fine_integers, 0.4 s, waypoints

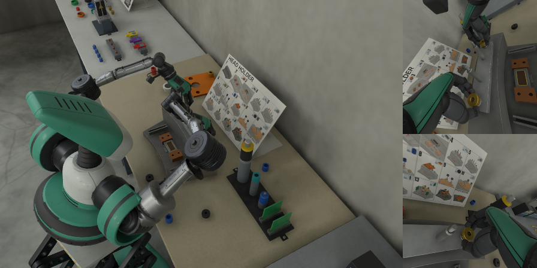R 529 -80 163, 1 -1 -100, 63 -77 1, 28, tips 15 27 124, 24 69 126, 6 70 125, -10 41 57, -22 41 52. L 605 115 163, 0 0 -100, -26 97 0, 28, tips 17 -24 125, 24 -68 125, 7 -67 125, -10 -41 56, -22 -41 51. Base. Camera -130 -701 1168, 49 46 -74, 68 -73 -1
52857,-7951,16297,29496,10524,64,2776,1527,2677,12389,2424,6881,12556,597,7025,12501,-995,4113,5723,-2210,4079,5169,60495,11526,16339,-4088,31130,39,2810,1688,-2423,12469,2418,-6792,12527,657,-6675,12490,-967,-4144,5617,-2183,-4139,5100,0,0,0

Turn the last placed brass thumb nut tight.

52732,-8064,16350,22032,22283,-20,3319,1527,2376,12389,2380,7210,12567,599,7181,12410,-957,4101,5714,-2165,4032,5134,60339,11464,16460,-17015,26430,-160,3359,1638,-2177,12470,2413,-7132,12524,657,-7074,12492,-966,-4128,5818,-2113,-4057,5170,1,7,1
